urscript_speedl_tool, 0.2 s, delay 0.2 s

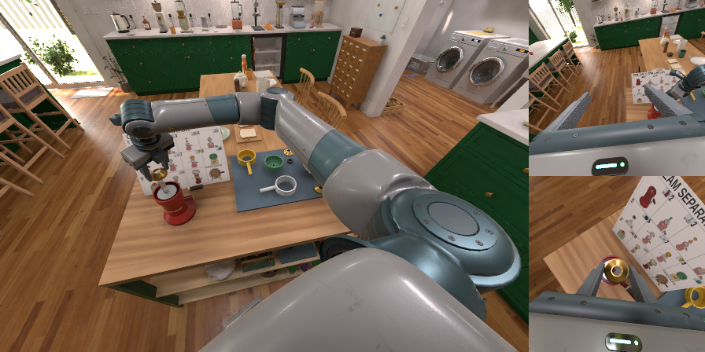R -378 456 427, -35 91 21, 52 0 85, 57. L -557 105 143, -31 47 83, 94 3 34, 128. Base. Head -36 48. Camera 721, 0 75 67, 100 0 0

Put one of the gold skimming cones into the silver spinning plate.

speedl(in_tool([-0.005, 0.003, 0.015, 0.00, 0.00, 0.00]), a=5) # right
rq_move(162) # right
speedl(in_tool([0.001, 0.002, 0.000, 0.00, 0.00, 0.00]), a=5) # left
rq_move(0) # left
set_base([0.000, 0.000, 0.00])
set_head([0.00, 0.00])
